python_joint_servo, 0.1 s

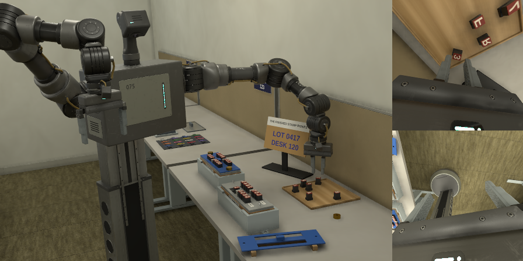R joints -28 140 48 121 -70 39 161, 421 -319 429, 0 0 -100, 0 -100 0, 110. L joints 92 69 -124 78 -58 7 -143, 434 620 67, 0 0 -100, -90 -44 0, 27. Torso joints 836. Base. Camera 1558 -852 750, -77 58 -26, 61 79 -6
right.servo_j([-0.497, 2.444, 0.837, 2.117, -1.223, 0.678, 2.811])
right.gripper.move(0.110)
left.servo_j([1.603, 1.207, -2.162, 1.370, -1.021, 0.118, -2.489])
left.gripper.move(0.027)
torso.move(0.836)
base.move(0.000, 0.000, 0.000)

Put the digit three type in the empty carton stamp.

left.servo_j([1.606, 1.204, -2.173, 1.366, -1.014, 0.120, -2.490])
